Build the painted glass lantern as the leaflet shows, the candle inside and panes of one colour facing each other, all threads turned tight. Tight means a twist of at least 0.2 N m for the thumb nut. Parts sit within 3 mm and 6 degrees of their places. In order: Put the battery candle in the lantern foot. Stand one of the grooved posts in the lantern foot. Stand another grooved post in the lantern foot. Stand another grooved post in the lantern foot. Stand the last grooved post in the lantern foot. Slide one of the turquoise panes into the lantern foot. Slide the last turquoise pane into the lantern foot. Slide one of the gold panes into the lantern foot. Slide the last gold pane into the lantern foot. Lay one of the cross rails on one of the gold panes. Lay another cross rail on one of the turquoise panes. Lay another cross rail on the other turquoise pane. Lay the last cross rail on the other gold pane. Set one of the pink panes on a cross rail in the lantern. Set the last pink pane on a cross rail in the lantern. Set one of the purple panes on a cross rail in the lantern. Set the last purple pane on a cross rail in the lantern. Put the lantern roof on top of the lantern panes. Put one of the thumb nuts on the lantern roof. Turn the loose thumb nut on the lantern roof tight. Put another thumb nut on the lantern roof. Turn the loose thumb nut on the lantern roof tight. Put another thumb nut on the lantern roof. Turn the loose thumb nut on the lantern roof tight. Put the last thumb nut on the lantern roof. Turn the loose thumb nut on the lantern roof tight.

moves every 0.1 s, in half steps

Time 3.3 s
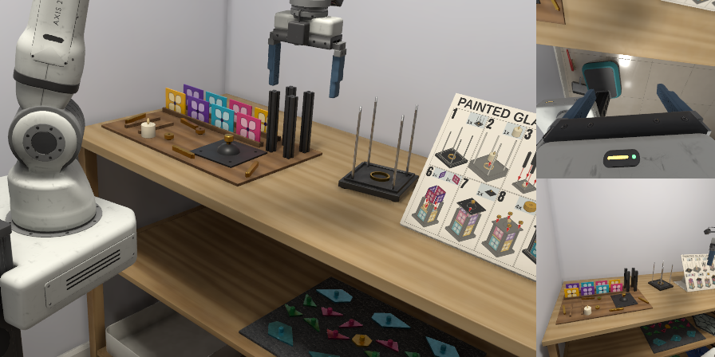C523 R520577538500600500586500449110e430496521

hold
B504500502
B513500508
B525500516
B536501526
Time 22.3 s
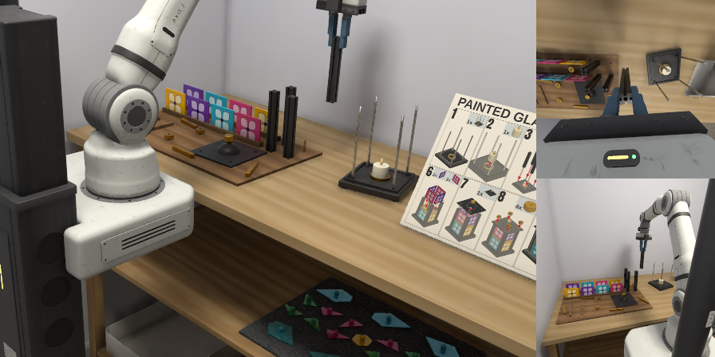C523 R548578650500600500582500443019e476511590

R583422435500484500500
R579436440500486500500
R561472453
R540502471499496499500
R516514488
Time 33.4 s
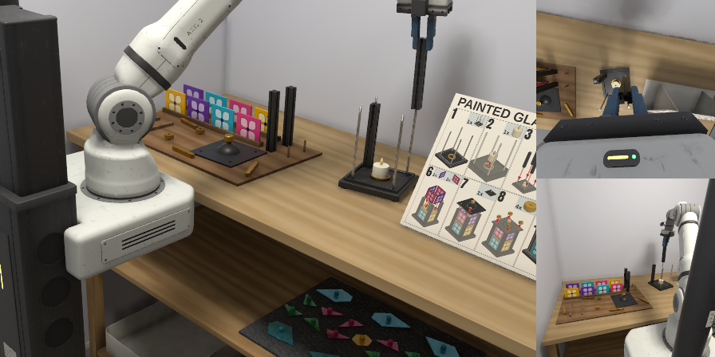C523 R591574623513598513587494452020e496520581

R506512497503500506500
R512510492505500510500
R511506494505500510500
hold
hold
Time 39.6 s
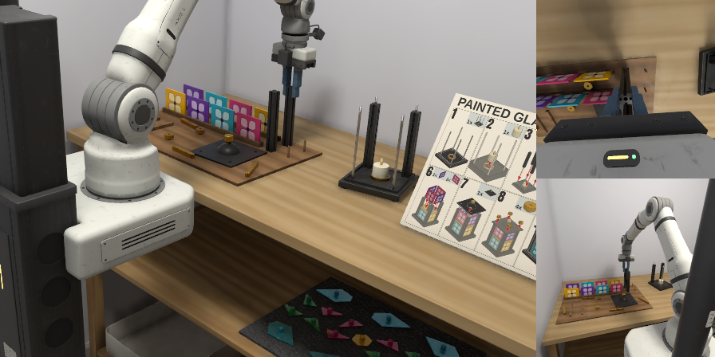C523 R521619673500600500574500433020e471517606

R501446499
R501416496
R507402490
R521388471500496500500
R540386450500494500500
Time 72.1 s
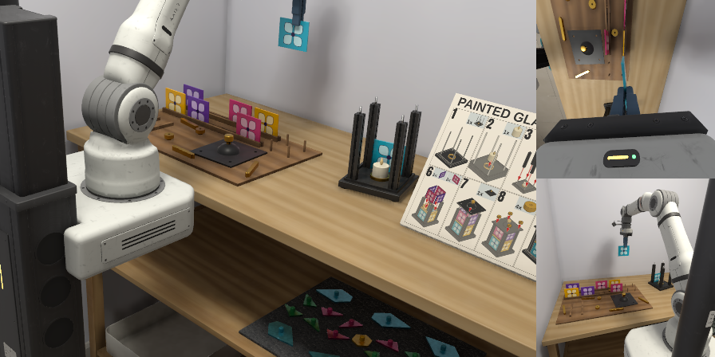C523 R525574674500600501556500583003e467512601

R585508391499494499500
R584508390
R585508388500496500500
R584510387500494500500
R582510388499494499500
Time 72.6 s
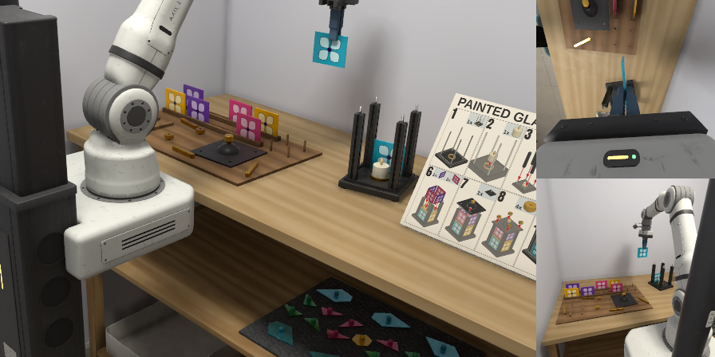C523 R546576645499600501552500585003e473508588

R582512388499494499500
R582514388
R582518388500496500500
R581524390499496499500
R576532396499496499500
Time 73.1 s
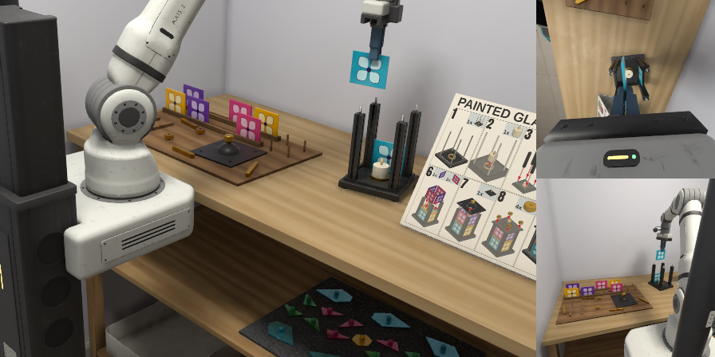C523 R566581617500600500549500587003e481509578

R558540418
R538542446
R519528476
hold
hold
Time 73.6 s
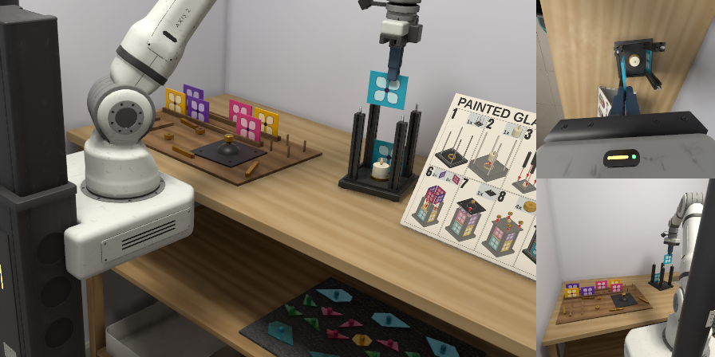C523 R573588607500600500548500587003e487512575

hold
hold
R497504494
R491508489
R491516486
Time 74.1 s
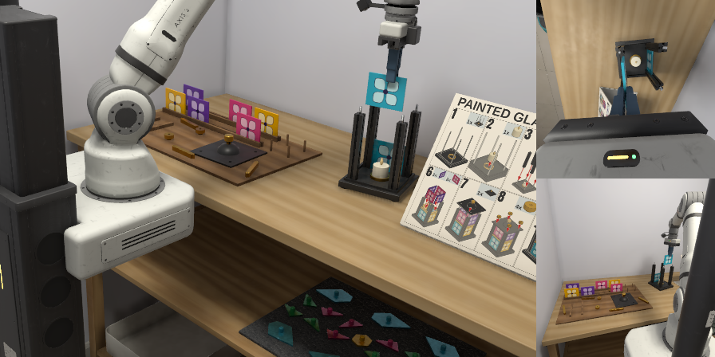C523 R572589607500600500548500587003e486511575

R491522489
R495526493
R498522496
R501520499
R500518500
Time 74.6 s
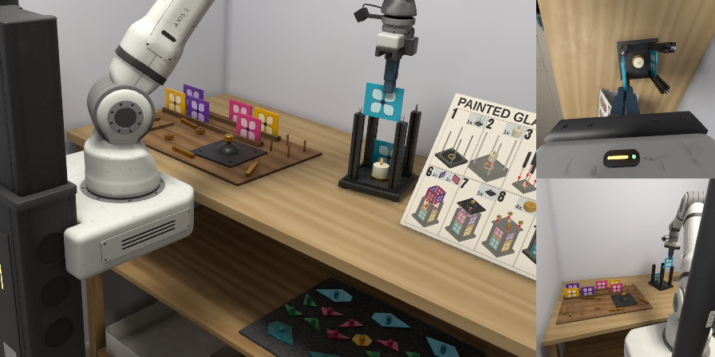C523 R571595605500600500548500587003e486511574

R500512500
hold
hold
R500524500
R500552500
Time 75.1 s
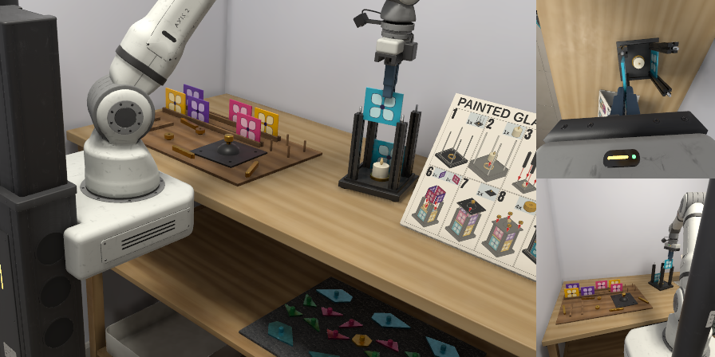C523 R571599605500600500548500587003e487512574

R500580500
R500592500
R500600500
R500600500
R500596500
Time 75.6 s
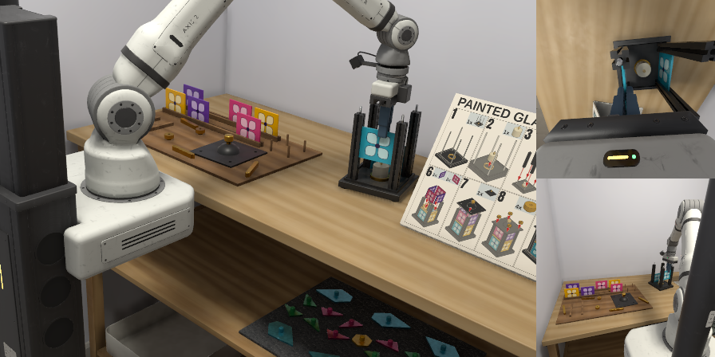C523 R571623605500600500548500588003e494517577

R499590499
R500568500
R500544500500500500513
R500518500
hold
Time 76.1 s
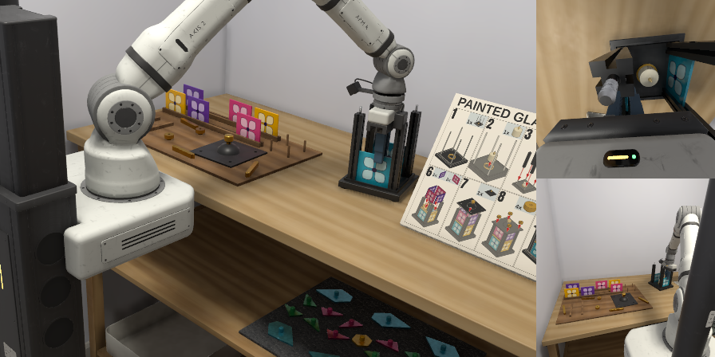C523 R571635605500600500548500588016e499523579

R500500500
hold
hold
hold
R499468499
R499434499
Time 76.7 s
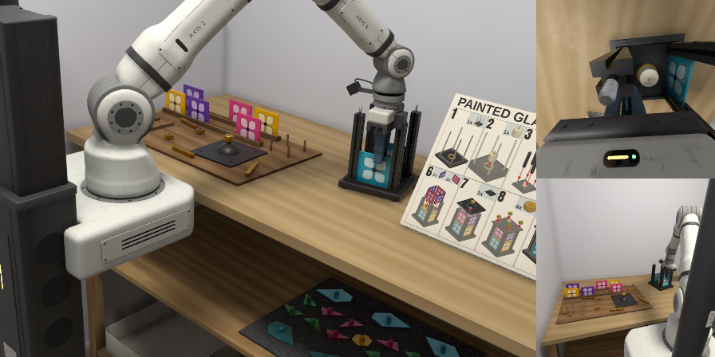C523 R571634605499600500548501588016e499522579

R500396500
R497380500
R499374501
R495384506
R476412529500502500500
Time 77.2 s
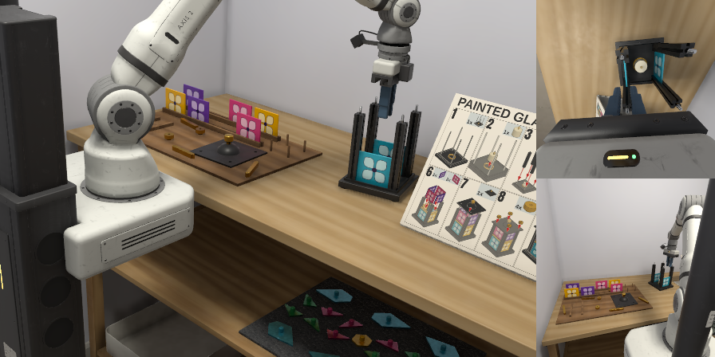C523 R571606605500600500548500587016e489513575

R453442560500504500503
R431474588500506500500
R420492600501506501500
R416506605500508503500
R416512607500508500500
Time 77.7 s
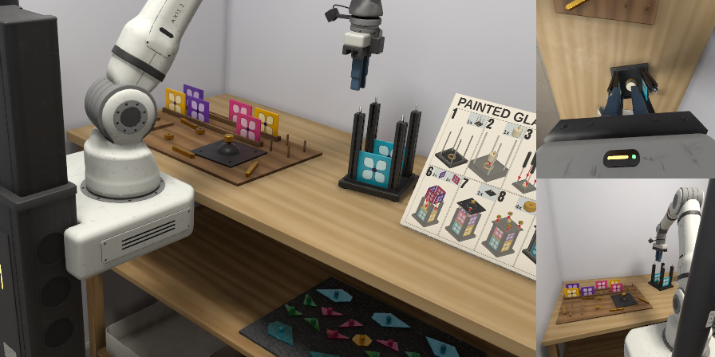C523 R555598626500600500553500585019e478509581

R416518607500508500500
R416522605501508501500
R417524603501510501500
R417528606501510501500
R417530606500510500500
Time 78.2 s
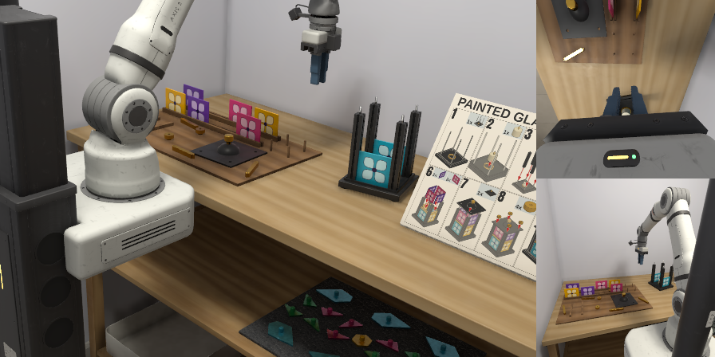C523 R534604653500600500559500581019e472510592

R419536604500508500500
R420542600501508501500
R421550599501508501500
R428564591501508501500
R437576581500508500500
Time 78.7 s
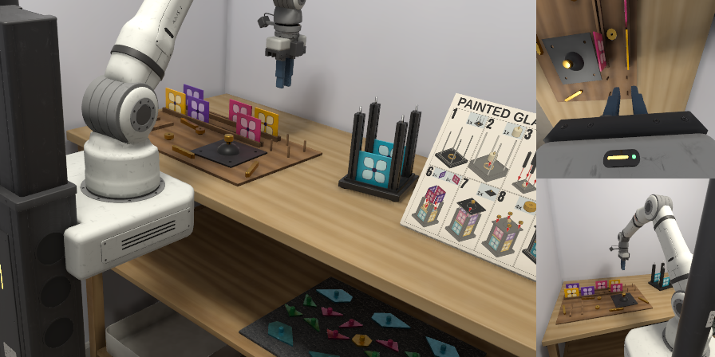C523 R514616678500600500565500576019e468517608

R457576556
R477566531
R492538509
R497514500
hold
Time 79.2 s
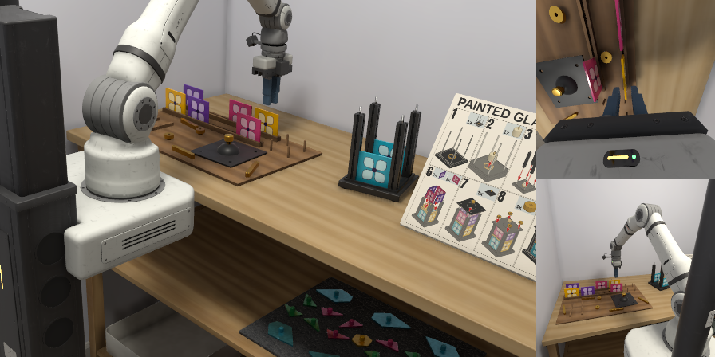C523 R508629686500600499567500575019e468523616

hold
hold
R500518500
R499536499
R499546499500502500500
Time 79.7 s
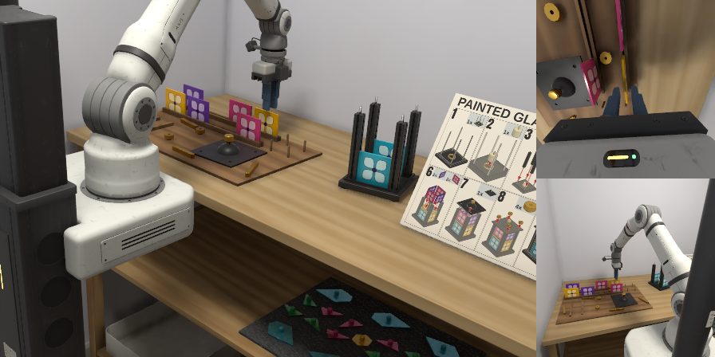C523 R508634686500600500567500575019e469524617

R499540499
R500524497
hold
hold
R500498500500500500481
hold
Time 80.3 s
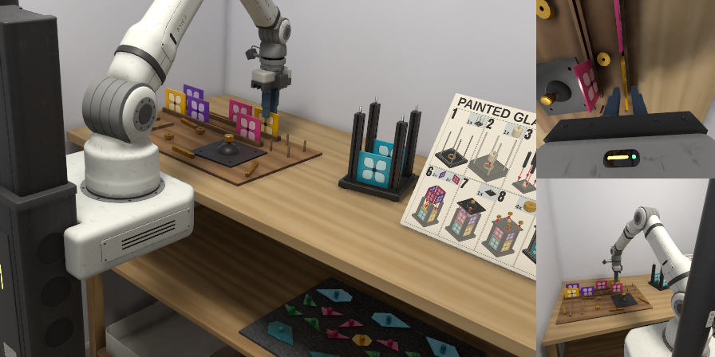C523 R508638686500600500567500574019e470526619

hold
hold
hold
hold
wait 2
R499472499
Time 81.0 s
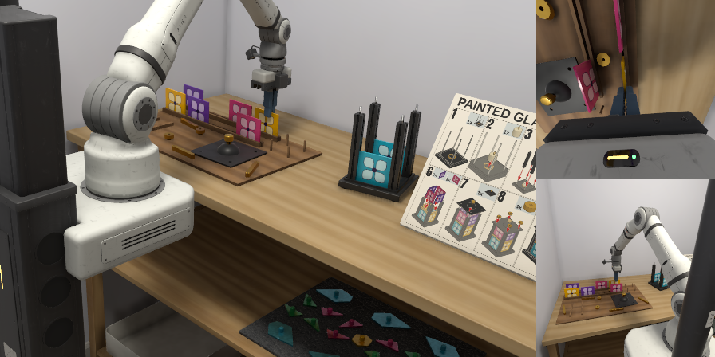C523 R508638686500600500567500574003e470526619

R503442494500502500500
R520410475501516499500
R541402448500532500500
R563404425500548500500
R575416409499560501500
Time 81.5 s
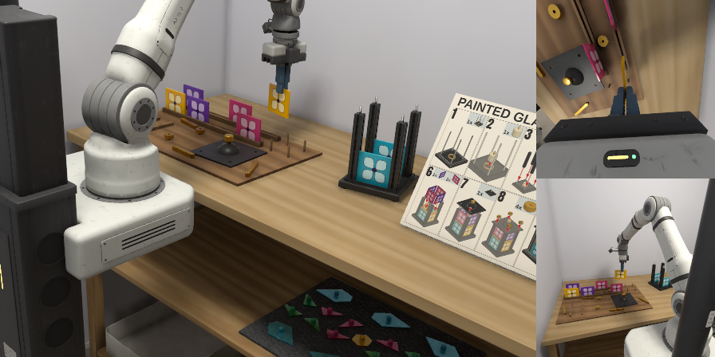C523 R515618677500600500580499560003e469517608

R582426401499566501500
R583432400500568500500
R584436398500568500500
R584440395500566500500
R587442395497566500500
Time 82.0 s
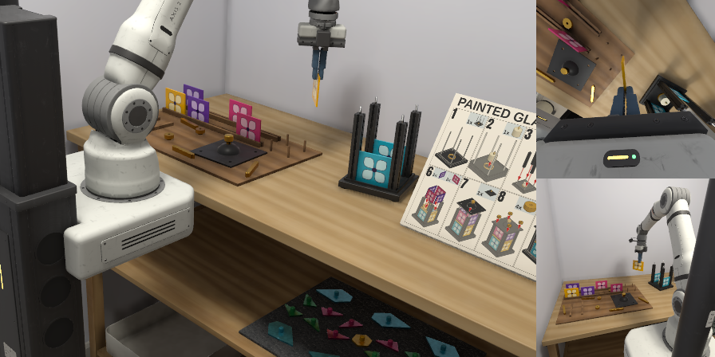C523 R538600649500600501600500500003e472509591

R588444394497566500500
R588446397499566499500
R586452400500560500500
R571464416500542500500
R551482438500522500500
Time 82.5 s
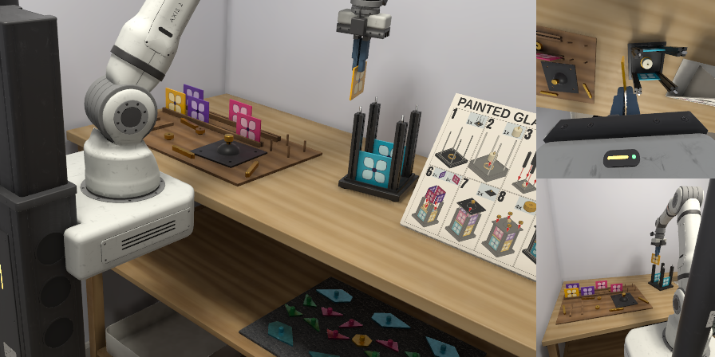C523 R558588625500600501589501454003e478508580

R527494468499508499500
hold
R501498499
hold
hold
R506504500
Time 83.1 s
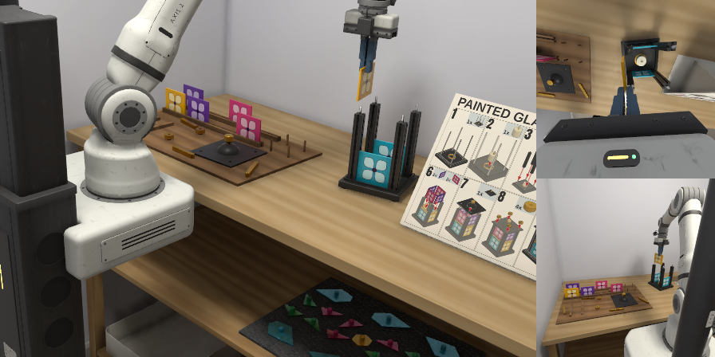C523 R560588622500600500588500452003e479509579

R511508497
R515518495
R514524494
R508524497
R504520498
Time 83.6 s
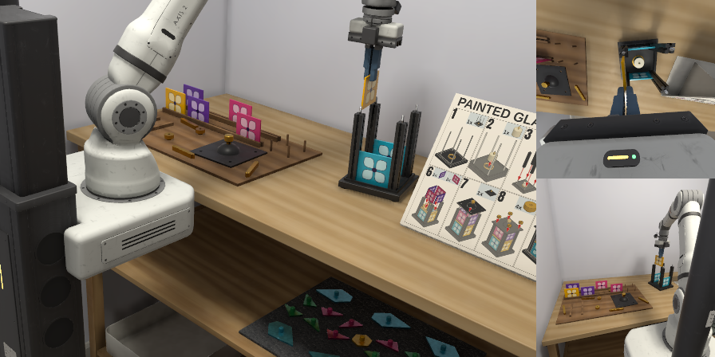C523 R563593621500600500588500452003e482510580

R501518499
R499518499
R500512500
hold
hold
hold
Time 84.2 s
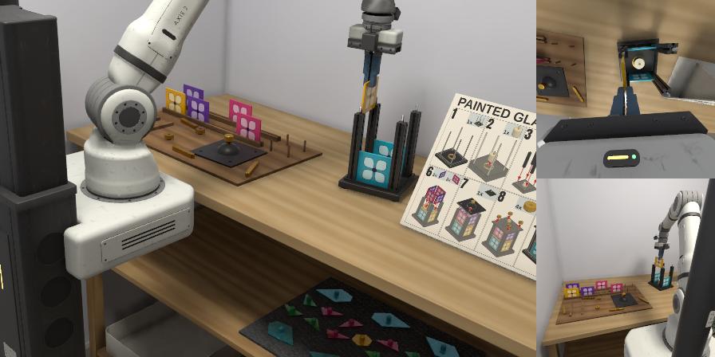C523 R563596621500600500588500452003e483511580

R500524500
R500552500
R500582500
R500592500
R500600500
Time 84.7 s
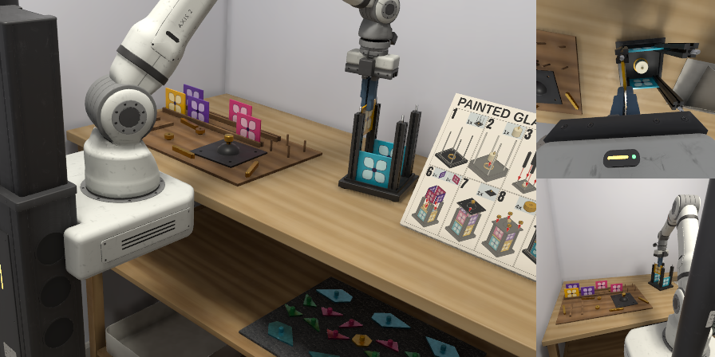C523 R563612621500600500588500452003e486514582

R500600500
R500598500
R500588500
R500566500
R500542500499500499513
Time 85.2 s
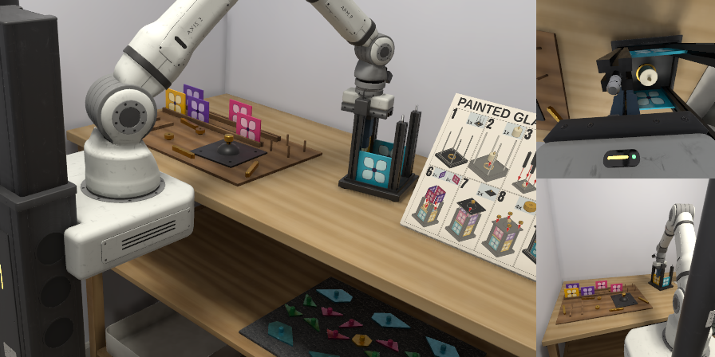C523 R563634621500600500588500452003e494521586

R499520499
hold
hold
hold
hold
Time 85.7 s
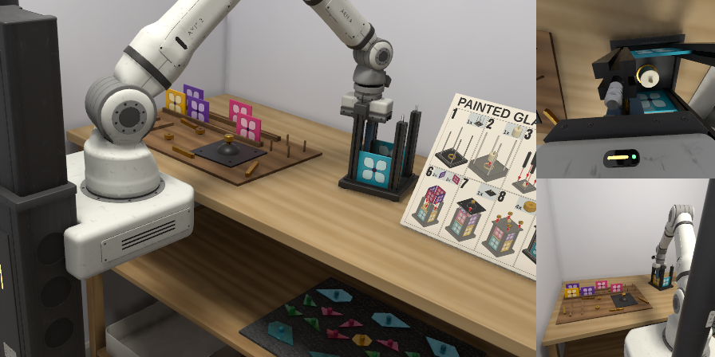C523 R563636621501600499588499452016e495522587

hold
R500498500
hold
hold
hold
R500466500
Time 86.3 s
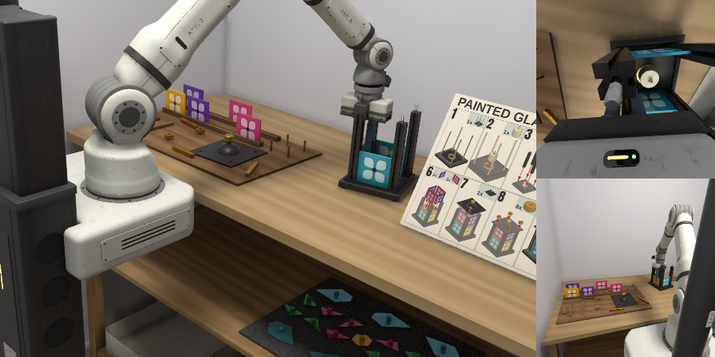C523 R563635621500600499588499452016e495522587

R500430500
R500388500
R497372500
R497374500
R490392508
